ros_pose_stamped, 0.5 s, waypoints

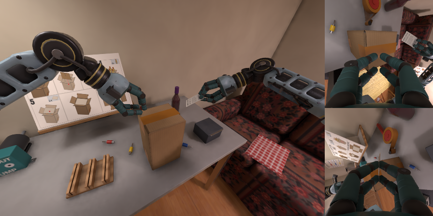R 543 -274 288, 32 76 -57, -16 -54 -82, 0, tips 19 -5 130, 19 5 130, -19 5 129, -19 -5 130. L 451 7 323, 18 -59 -79, 23 -76 61, 3, tips 19 10 131, 19 -10 131, -19 -10 131, -19 9 131. Base. Head -10 35. Camera 140 -17 530, 80 -14 -58, -17 -98 0
right_pose: {position: {x: 0.5426, y: -0.2741, z: 0.2877}, orientation: {x: -0.872, y: 0.148, z: -0.104, w: 0.454}}
right_gripper: {position: 0.0000}
right_thumb: {thumb_x: 0.0185, thumb_y: -0.0048, thumb_z: 0.1302}
right_index: {index_x: 0.0186, index_y: 0.0049, index_z: 0.1302}
right_middle: {middle_x: -0.0186, middle_y: 0.0048, middle_z: 0.1293}
right_ring: {ring_x: -0.0186, ring_y: -0.0051, ring_z: 0.1302}
left_pose: {position: {x: 0.4507, y: 0.0074, z: 0.3231}, orientation: {x: 0.936, y: 0.139, z: 0.048, w: 0.320}}
left_gripper: {position: 0.0034}
left_thumb: {thumb_x: 0.0185, thumb_y: 0.0096, thumb_z: 0.1311}
left_index: {index_x: 0.0186, index_y: -0.0100, index_z: 0.1307}
left_middle: {middle_x: -0.0186, middle_y: -0.0100, middle_z: 0.1311}
left_ring: {ring_x: -0.0186, ring_y: 0.0094, ring_z: 0.1310}
base: {forward: 0.0000, left: 0.0000, turn_left: 0.000}
head: {pan: -0.175, tilt: 0.613}

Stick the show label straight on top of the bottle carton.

right_pose: {position: {x: 0.5013, y: -0.1441, z: 0.3203}, orientation: {x: -0.886, y: -0.057, z: 0.023, w: 0.460}}
right_thumb: {thumb_x: 0.0185, thumb_y: 0.0202, thumb_z: 0.1142}
right_index: {index_x: 0.0186, index_y: -0.0311, index_z: 0.1022}
right_middle: {middle_x: -0.0186, middle_y: -0.0272, middle_z: 0.1043}
right_ring: {ring_x: -0.0186, ring_y: 0.0300, ring_z: 0.1016}
left_pose: {position: {x: 0.4507, y: 0.0078, z: 0.3231}, orientation: {x: 0.936, y: 0.139, z: 0.047, w: 0.320}}
left_gripper: {position: 0.0038}
left_thumb: {thumb_x: 0.0185, thumb_y: 0.0098, thumb_z: 0.1312}
left_index: {index_x: 0.0186, index_y: -0.0104, index_z: 0.1309}
left_middle: {middle_x: -0.0186, middle_y: -0.0104, middle_z: 0.1309}
left_ring: {ring_x: -0.0186, ring_y: 0.0098, ring_z: 0.1312}
base: {forward: 0.0001, left: 0.0000, turn_left: 0.000}
